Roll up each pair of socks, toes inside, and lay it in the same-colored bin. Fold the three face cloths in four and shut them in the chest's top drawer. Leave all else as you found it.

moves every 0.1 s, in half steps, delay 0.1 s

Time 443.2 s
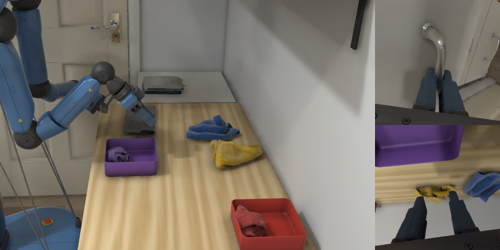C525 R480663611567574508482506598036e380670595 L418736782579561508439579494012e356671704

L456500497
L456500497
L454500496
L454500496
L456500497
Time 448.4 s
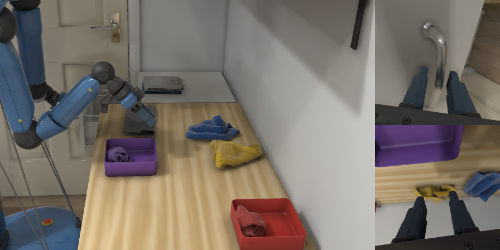C525 R480663611567574508482506598036e380670595 L379735778579561508439579494032e354671701

L484486498
L474478497
L470476496
L474480497
L484488498
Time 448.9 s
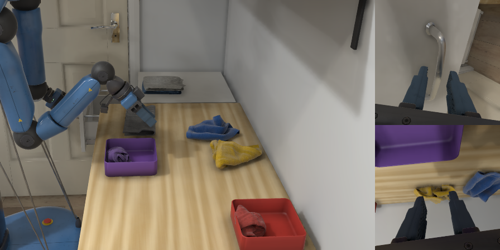C525 R480663611567574508482506598036e380670595 L373730777579561508439579494032e354671701

L492494499
hold
hold
hold
R500496500 L502496500
R500484500e500482500 L500484500e500482498
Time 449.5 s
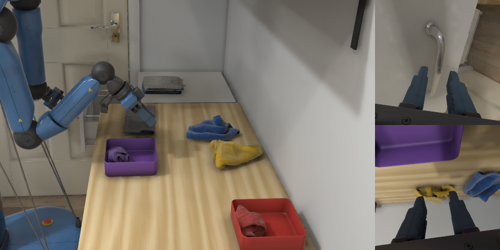C525 R480663611567574508482506598036e380670595 L372729777579561508439579494032e354671701

R500468500e500464500 L500468500e500464500
R500454500e502456500 L500456500e500458498
R498448500e510458501 L500448500e502460496
R500454500e506460501 L500454500e500462496
R500462500e500460500 L500462500e500462498
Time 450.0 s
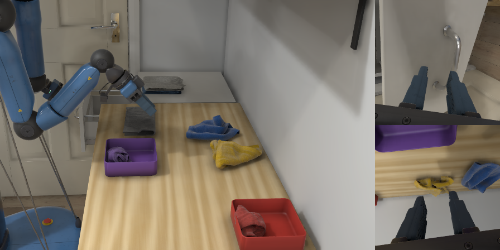C525 R480652611567574508482506598036e381662595 L372718777578561508439579494032e354663700

R500462500e500460500 L500462500e500460500
R500462500e498460500 L500462500e500460500
R500472500e492462499 L500472500e500460502
Re492476499 L500488500e500476502
hold
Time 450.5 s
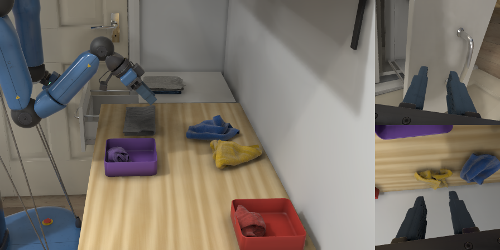C525 R480643611567574508482506598036e380650595 L372710777579561508439579494032e354651701

hold
hold
hold
L500484500501502506503
L502470502504506515505
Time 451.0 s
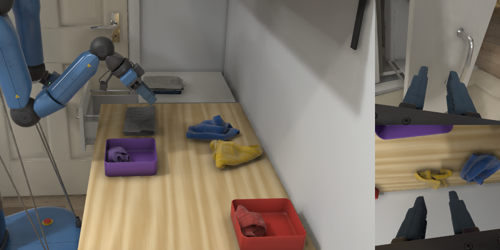C525 R480643611567574508482506598036e380650595 L372708777577563508437578495032e354651700

L508456503505508521500
L514448504509510527508
L520448504510512530500
L524454503509514527500
L530462500511518524500
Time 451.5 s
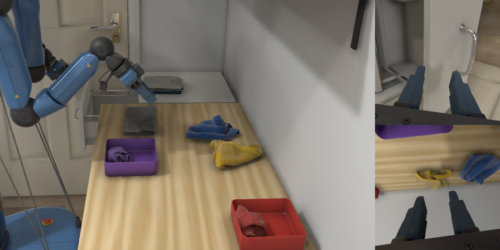C525 R480643611567574508482506598036e380650595 L375697778562578507422562506040e355651696

L541466495512522520504
L552470488512524518500
L563472482514524516500
L572474475514524516500
L578474469512526518504
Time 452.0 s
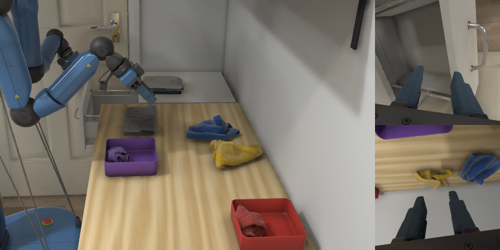C525 R480643611567574508482506598036e380650595 L391687774546589506415542533044e354651693

L583476466512526518500
L581480464514524516500
L578484459514524516500
L576488457512524516504
L572490455508526515500
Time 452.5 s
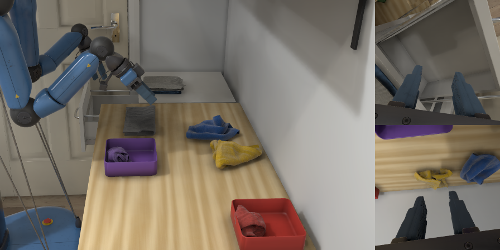C525 R480643611567574508482506598036e380650595 L414682763531595508420521557052e352651696

L567492448504528513500
L568494440503530510500
L567496432501530510504
L568494426501530510500
L566494420501530510500
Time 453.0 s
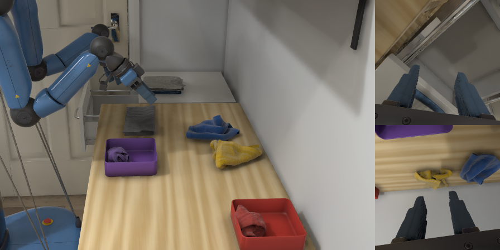C525 R480643611567574508482506598036e380650595 L431681748522597505435511576056e356651700

L563496415501530510500
L561498413501528510504
L555498412501528512500
L551498412501530512500
L547502413501528510500
